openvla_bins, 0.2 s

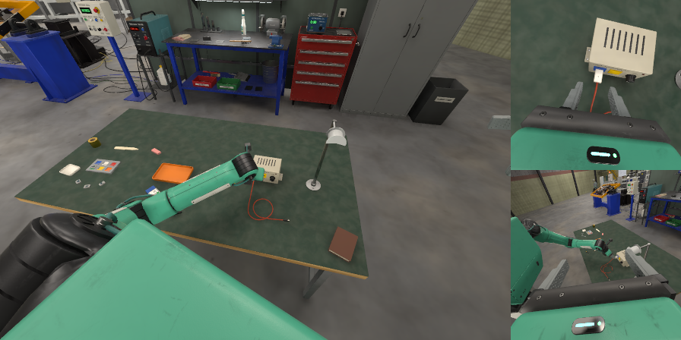R 366 -39 282, -84 -17 52, 50 -63 59, 110. L -13 31 851, 10 21 97, 98 15 -14, 50. Camera 1562, 0 -69 -72

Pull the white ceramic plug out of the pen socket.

128 128 128 128 128 128 255 130 129 138 128 128 128 102
